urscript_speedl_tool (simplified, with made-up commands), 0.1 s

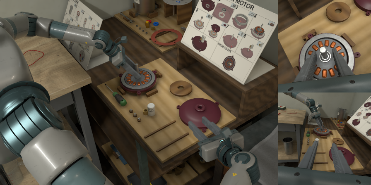R 137 803 738, -34 26 90, 93 0 36, 40. L -84 967 1248, 58 82 4, 7 0 -100, 46. Base. Camera 1055, -5 66 75, 100 8 0

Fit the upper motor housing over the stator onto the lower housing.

right: speedl(in_tool([0.000, 0.000, 0.000, 0.00, 0.00, 0.00]), a=5)
right: rq_move(175)
left: speedl(in_tool([0.083, 0.025, -0.166, 0.00, 0.00, 0.00]), a=5)
left: rq_move(164)
set_base([0.000, 0.000, 0.00])
